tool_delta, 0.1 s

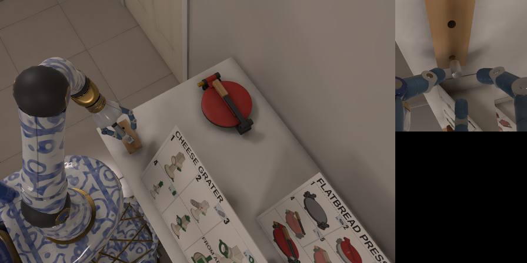R -195 1070 428, 46 86 -24, 89 -45 10, 44, tips 0 -30 146, 26 15 146, -25 15 146. Base. Camera 1162, 3 92 38, 100 -3 0

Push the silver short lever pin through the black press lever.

R500499502500500500501t500500500i500499500m500500500
